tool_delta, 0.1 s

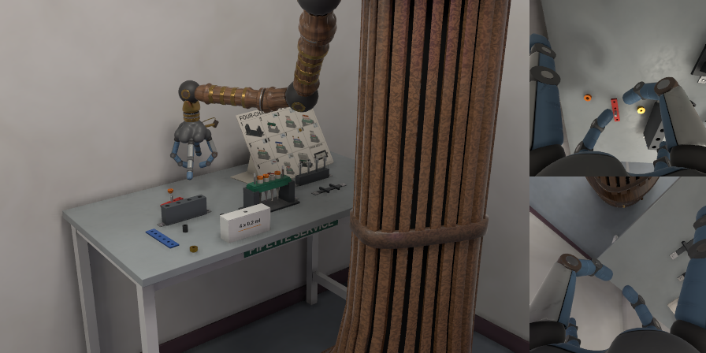R 491 740 2277, 1 100 0, -62 0 79, 32, tips 0 -25 163, 146 0 157, 0 26 163, -146 0 157. L -264 796 2222, 1 100 -1, 100 -1 -1, 32, tips 0 25 162, 137 0 165, 0 -26 163, -146 0 158. Base. Camera 909, 0 35 94, 100 1 0

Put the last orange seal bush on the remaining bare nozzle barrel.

R500500500500500500501t500500500i499500500m500500500r499500500 L513451518502501534501t500499500i505500496m500500500r501500500 B500500500
